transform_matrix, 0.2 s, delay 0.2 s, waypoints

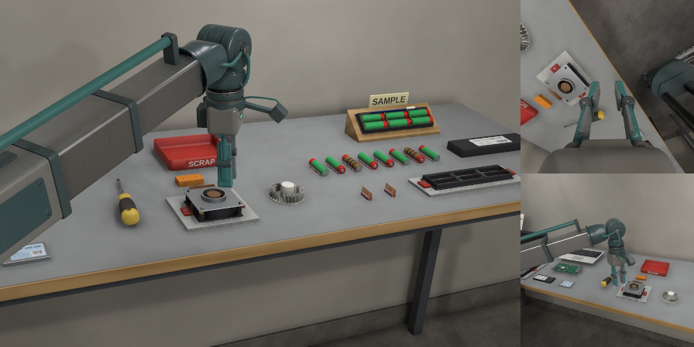R 656 384 945, 7 -4 -100, -53 -85 0, 25. Camera 193 -714 1501, 39 82 -42, 91 -40 7
matrix: 0.846 -0.530 0.066 0.656 -0.528 -0.848 -0.043 0.384 0.079 0.001 -0.997 0.945; gripper: 0.025

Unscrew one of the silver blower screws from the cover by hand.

matrix: 0.000 -0.998 0.058 0.654 -0.999 -0.002 -0.036 0.403 0.036 -0.058 -0.998 0.936; gripper: 0.016
